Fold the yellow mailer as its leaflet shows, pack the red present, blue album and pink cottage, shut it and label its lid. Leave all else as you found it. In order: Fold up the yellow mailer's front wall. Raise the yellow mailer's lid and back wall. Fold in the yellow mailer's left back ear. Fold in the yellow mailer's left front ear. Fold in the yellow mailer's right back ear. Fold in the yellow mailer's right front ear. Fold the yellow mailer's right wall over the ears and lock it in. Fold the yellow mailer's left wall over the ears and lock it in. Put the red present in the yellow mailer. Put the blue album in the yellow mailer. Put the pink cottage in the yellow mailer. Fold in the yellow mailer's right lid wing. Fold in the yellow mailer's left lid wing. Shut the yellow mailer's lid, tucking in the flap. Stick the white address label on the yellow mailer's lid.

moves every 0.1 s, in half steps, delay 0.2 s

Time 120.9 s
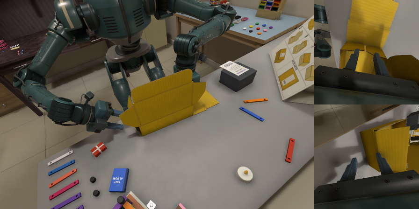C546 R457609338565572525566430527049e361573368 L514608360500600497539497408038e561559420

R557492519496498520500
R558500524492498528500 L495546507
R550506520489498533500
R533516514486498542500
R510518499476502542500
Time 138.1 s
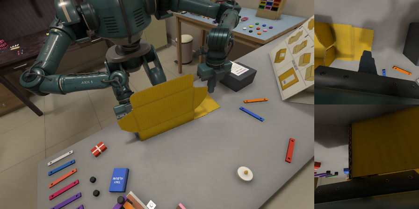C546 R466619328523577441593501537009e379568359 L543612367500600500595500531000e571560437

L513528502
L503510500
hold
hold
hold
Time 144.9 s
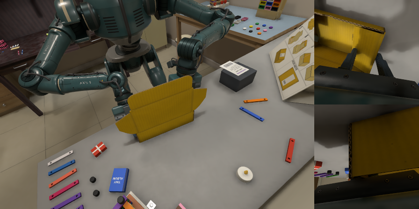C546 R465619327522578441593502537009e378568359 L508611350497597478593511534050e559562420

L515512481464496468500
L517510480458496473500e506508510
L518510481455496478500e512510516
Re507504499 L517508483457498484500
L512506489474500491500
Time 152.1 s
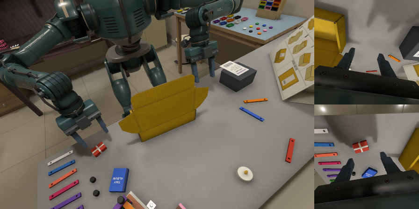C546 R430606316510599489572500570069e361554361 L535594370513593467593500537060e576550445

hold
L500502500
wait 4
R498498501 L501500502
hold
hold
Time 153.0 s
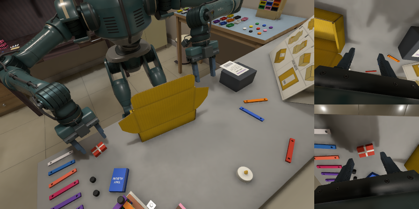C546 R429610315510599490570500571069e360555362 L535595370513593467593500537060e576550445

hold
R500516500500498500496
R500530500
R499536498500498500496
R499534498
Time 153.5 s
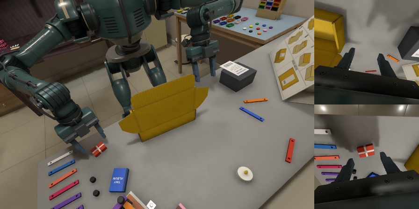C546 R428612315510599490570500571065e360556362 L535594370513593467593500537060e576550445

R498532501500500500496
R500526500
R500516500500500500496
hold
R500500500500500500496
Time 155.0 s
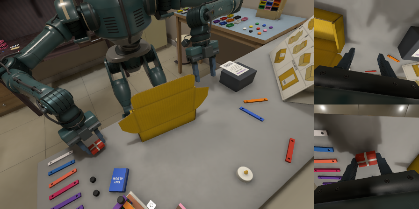C546 R429608316510599489570500571048e360556362 L535595370513593467593500537060e576550445

R554442541488520492500e506486495
R575456538485524489500e525492486
R586472529485524489500
R595482523485524489500
R596488519485522489500
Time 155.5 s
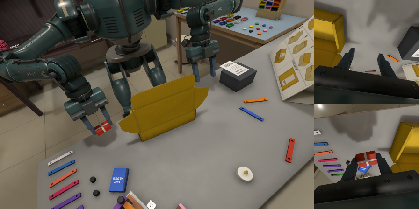C546 R447596325514596475583502556048e366551359 L535595370513593467593500537060e576550445

R598492518485522489500
R596498519486520491500
R589504520489516494500
R581514520490512495500e578506493
R556534512495508497500e552514499
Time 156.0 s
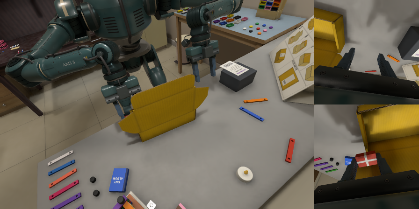C546 R471595330516591462591501541048e388554353 L535595370513593467593500537060e576550445

R532552506e525526505
R513566502499500498500e508530506
R501568502
R498560501
R500554500
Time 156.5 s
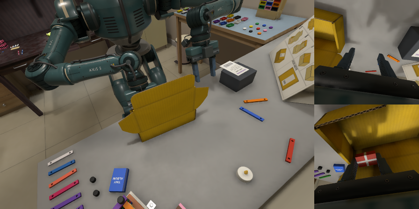C546 R479611332516590459593501537048e396561354 L535595370513593467593500537060e576550445

R500542500
R500530500
R500514500
hold
R498504501
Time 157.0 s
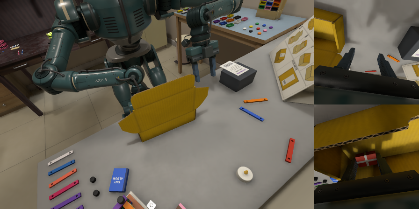C546 R479618332517590459593500537048e396565356 L535595370513593467593500537060e576550445

hold
R500500500500500500500
hold
hold
hold
R500500500500500500510
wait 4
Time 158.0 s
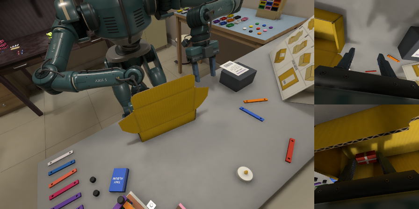C546 R479619332517590459593500537058e395566356 L535595370513593467593500537060e576550445

R500486500
R498468501501500502500
R498448501
R500432500
R500434500
R500448500
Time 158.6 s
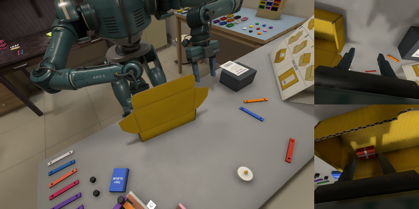C546 R479610332516590459593500537058e395561355 L535595370513593467593500537060e576550445

R500472500
R500490500
hold
R502500499
R499500498500500500511
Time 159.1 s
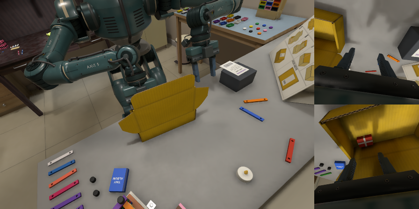C546 R479601332516590459593500537058e396558354 L535595370513593467593500537060e576550445

R472500490502502499500e473494500
R439500476503506500500e445490500
R417498466506508500500
R409498463507508502500
R406500462507508502500
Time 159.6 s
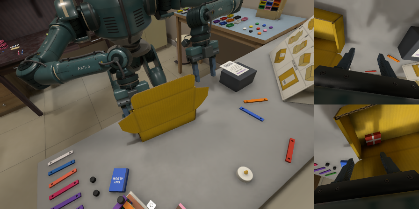C546 R465600326514591461594499533069e385557354 L535595370513593467593500537060e576550445

R405500461507510502500
R404498459508512501500
R406498460508512501500e436484521
R408498458510512502500
R408498455511514504500
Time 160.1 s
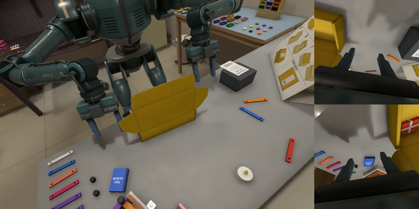C546 R439600315510594467597498523069e366555359 L535594370513593467593500537060e576550445

R423498451515522502500
R447498445518528503500
R502498445517524504500
R559500449511516504500
R590498451507510502500
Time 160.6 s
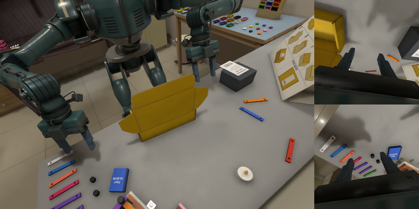C546 R426600302502598479600499505069e366553359 L535594370513593467593500537060e576550445

R592500454504508502500
R587512456504508502500
R575528464504508502500
R554542474
R534548484498502501500
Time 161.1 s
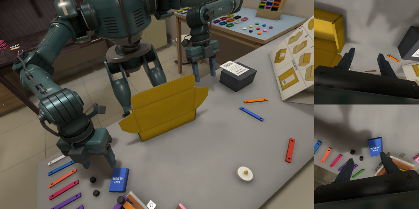C546 R450604289499599486600500495069e399551353 L535595370513593467593500537060e576550445

R516536491
R507514496
hold
hold
R500514500500500500496
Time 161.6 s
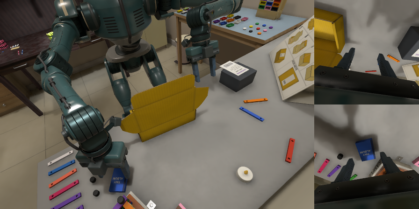C546 R453610287499599486600500495069e407554354 L535595370513593467593500537060e576550445

R498528501500498500500
R498534501500496500496
R499534498
R500536500500500500496
R502538499
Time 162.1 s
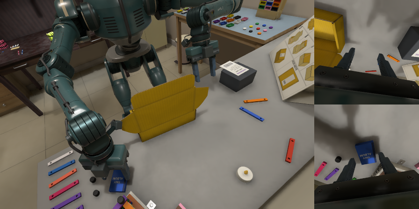C546 R453615287500599487600499497061e408556354 L535594370513593467593500537060e576550445

R502530499494502505496
R502506496494500502500
R500498497497500500496
R499500498
R500500500498500501496
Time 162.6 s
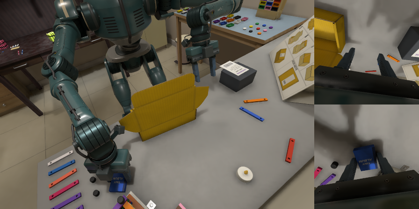C546 R453620287500599486600500497049e409558355 L535595370513593467593500537060e576550445

hold
R500500500500500500496
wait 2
R500474500e490480495
R498446501
R489428509
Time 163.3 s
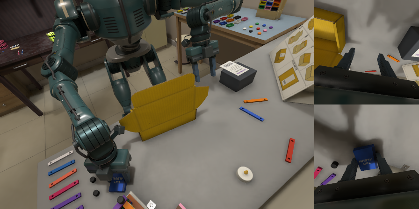C546 R453618287499599486600500497048e408557354 L535595370513593467593500537060e576550445

R477430520500498500500
R456448538500494500500
R435466557502490499500
R423480567503490500500
R421484571503488500500
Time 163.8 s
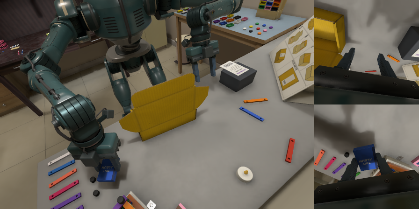C546 R446603294500599485600500500048e388553353 L535595370513593467593500537060e576550445

R430484572503484500500e396494530
R441482573503482500500
R496484565501482502500
R557486554501484502500
R593490546501488502500
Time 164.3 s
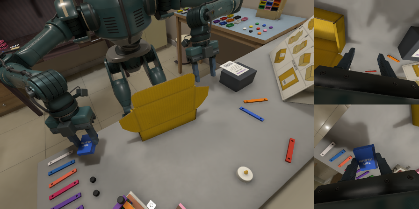C546 R429597315502599485599500515048e364552360 L535594370513593467593500537060e576550445

R599492544502490499500
R599494544500492497500e572500479
R598496542499492498500e575496482
R596498543500492500500e580496486
R595498545500490500500
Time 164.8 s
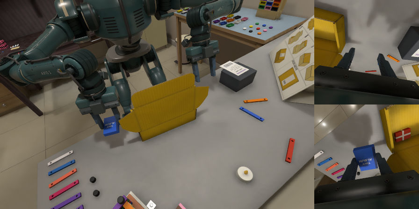C546 R453595326503599486597500524048e382552354 L535594370513593467593500537060e576550445

R595500545500490500500
R593500546500490500500
R593500546499492498500
R592500545499494498500
R586504541500494500500
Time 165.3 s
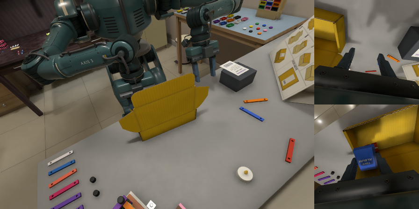C546 R479595339504599487594501533048e406552353 L535595370513593467593500537060e576550445

R580510539500494500500e572496519
R564526531e557504519
R547542523500498497500e541518517
R526560512e519530513
R508568503e504532507
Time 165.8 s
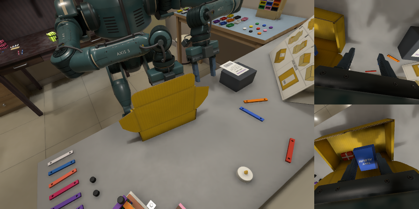C546 R500599349504599487593501537048e424554358 L535594370513593467593500537060e576550445

R500568500
R500560500
R500548500
R498536501
R500518500
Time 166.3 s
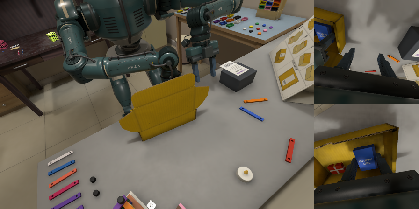C546 R503618350505599487593500537048e425562361 L535595370513593467593500537060e576550445

hold
hold
R500500500
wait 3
R500500500500500500510
hold
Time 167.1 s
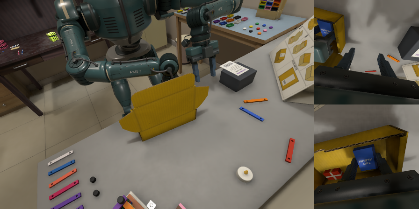C546 R503619350505599487593500537048e425563361 L535595370513593467593500537060e576550445

hold
hold
hold
R500488500
R500470500
R500450500
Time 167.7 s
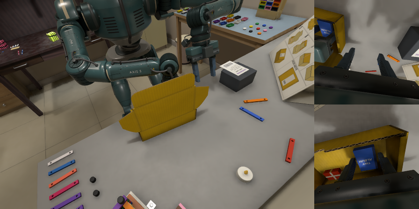C546 R503618350505599487593500537058e425563361 L535595370513593467593500537060e576550445

R500434500
R500434500
R500446500
R500470500
R501488502
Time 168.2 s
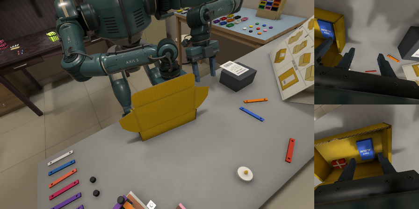C546 R502604350505599487593500537058e425556359 L535595370513593467593500537060e576550445

hold
hold
R479482500498500501504
R456462498
R435448493499500498500e436476476
